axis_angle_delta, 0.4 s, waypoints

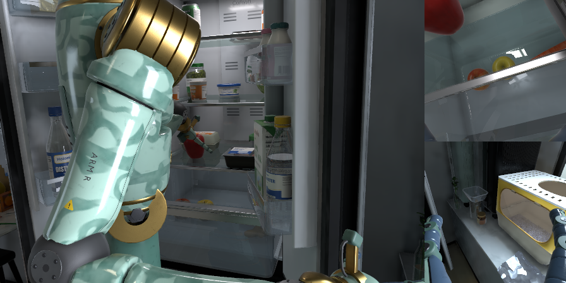R 263 -318 286, 99 15 -7, 16 -98 12, 83, tips 0 -50 96, 0 49 97. L 307 461 295, 50 48 -72, 43 -86 -27, 83, tips 0 73 79, 0 -73 79. Camera -85 -578 535, 39 90 -20, 91 -41 -4

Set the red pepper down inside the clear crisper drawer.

right position: 0.0 0.1 0.0
left position: 0.5 11.7 1.1; rotation: -0.17 -0.84 0.52 24.9; thumb: 0.0 0.0 0.0; index: 0.0 0.1 0.0
